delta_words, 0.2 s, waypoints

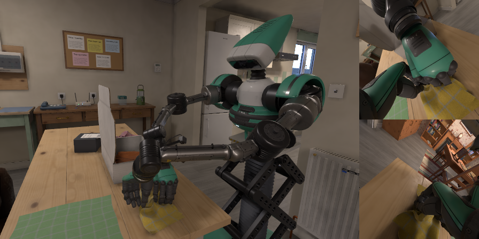R -24 390 578, 0 100 -2, 42 -1 -91, 0, tips 14 46 124, 21 52 126, 4 46 124, -12 47 122, -28 49 110. L -100 377 542, 0 100 1, 47 1 -88, 0, tips 14 -40 124, 21 -51 126, 4 -51 125, -13 -47 122, -28 -49 109. Base. Camera 1205, 1 21 98, 100 -3 0

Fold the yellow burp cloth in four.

R down 4 tipaway 0t506534480i498477489m501491495r500500500l500501500 L right 0t506464480i497522489m501510494r500500500l500500500 B500500500
